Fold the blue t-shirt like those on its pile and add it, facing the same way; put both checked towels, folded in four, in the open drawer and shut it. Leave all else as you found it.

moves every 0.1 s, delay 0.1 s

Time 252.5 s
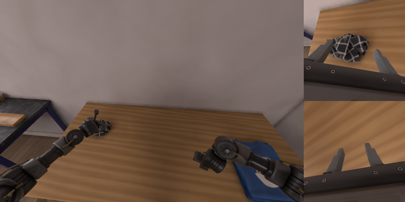C541 R570681321509593537590508458051e621611273 L403665385480566572593535494099e381624275 E507541

L485500501497475486500e540526501
L490510496493481490500e542523503
L496518492490487493500e542519505
L502521490488492494500e540515506
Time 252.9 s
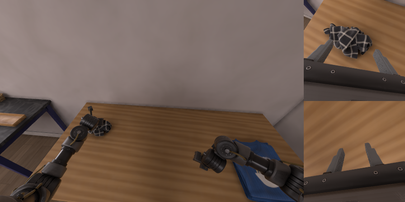C541 R570681321509593537590508458051e621611273 L398669383472577557596519520099e400634275 E507541

L508523488488495493500e537511506
L512524486488497493500e533508504
L513523485489498493500e529506503
L514520486491499493500e524505502
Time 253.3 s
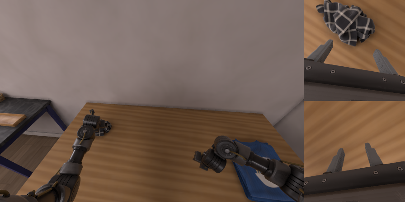C541 R570681321509593537590508458051e621611273 L403680377479589541597512523099e415639277 E507541

L513516488493500494500e519503502
L511512491494500496500e514502502
L508508494496500497500
L504503497
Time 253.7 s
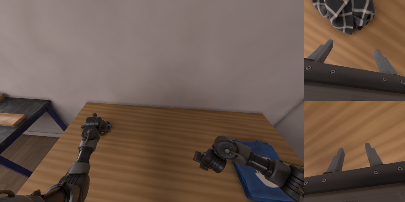C541 R570681321509593537590508458051e621611273 L408685373486594533597507522099e422640278 E507541

hold
hold
L499509509505499499479
L498518518510498499460
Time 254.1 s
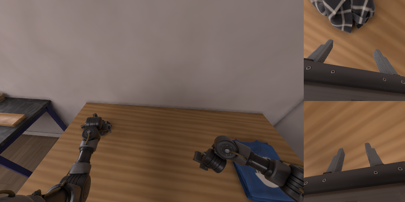C541 R570680322509593537590508458051e621611273 L408687374487593535597506523099e423640278 E507541

L498521520511498499460
L498519519512498499460
L498517518513499499462
L497515515512499500500
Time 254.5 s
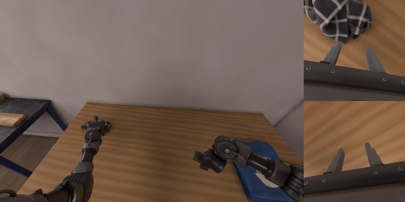C541 R570680321509593537590508458051e621611273 L407696383487586550597500526059e425640278 E507541

L498515513507499500500
L498515512
L498515511
L498514510
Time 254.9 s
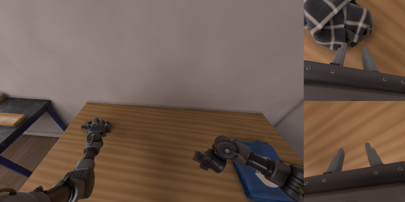C541 R570680321509593537590508458051e621611273 L406702388486582555596498527036e425637283 E507541

L498512509
L497511507
L497511507
L498509506
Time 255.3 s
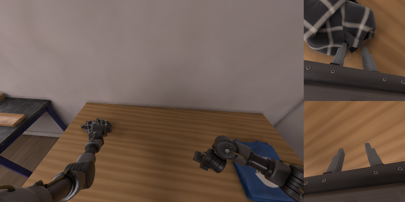C541 R570680321509593537590508458051e621611273 L405708392486582555596498527036e424634290 E507541

L499505503
hold
hold
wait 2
L500503498500500499482
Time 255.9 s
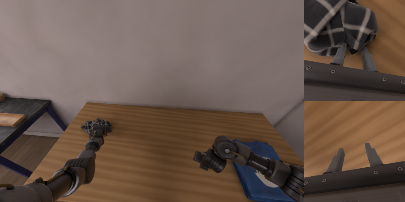C541 R570680322509593537590508458051e621611274 L404708393486582555596498527036e424632292 E507541

L500502498500500499464
L499502497
hold
hold
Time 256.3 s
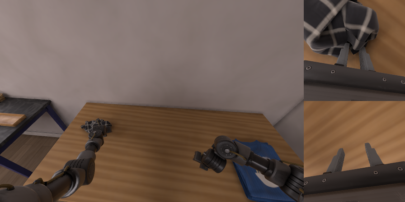C541 R570680321509593537590508458051e621611273 L404709392486582555596498527011e424633291 E507541

hold
hold
hold
L503494495500502500500
